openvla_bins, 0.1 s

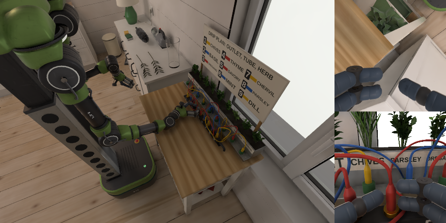R 202 -29 1039, 97 -24 11, 24 68 -69, 15, tips 0 -16 129, 12 16 130, -12 16 130. L -266 -178 1178, 57 55 62, -72 -4 70, 18, tips 0 18 129, 12 -17 130, -12 -17 130. Base. Camera 1608, -9 -64 -77

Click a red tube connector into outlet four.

128 128 128 128 128 128 44 128 128 128 128 128 128 128 128 128 128 128 128 128 128 128 37 128 128 128 128 128 128 128 128 128 128 128 128
